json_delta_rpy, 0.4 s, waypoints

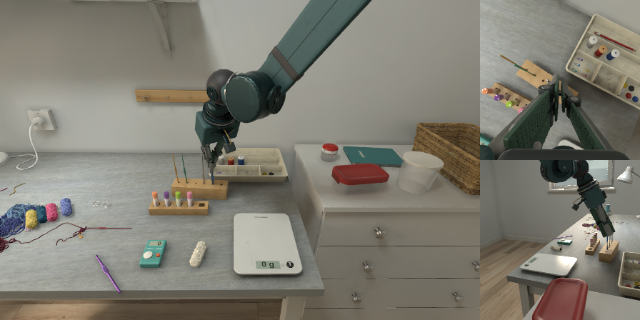R 16 -962 135, -17 -40 -90, -95 31 4, 3. Camera 500 -370 560, -64 -60 -48, -69 72 1

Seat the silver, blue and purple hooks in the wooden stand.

{"arm": {"position": {"x": -0.1, "y": -0.4, "z": 0.0}, "rotation": {"roll": 0.1, "pitch": -0.1, "yaw": 0.0}, "grip": 0.12}}
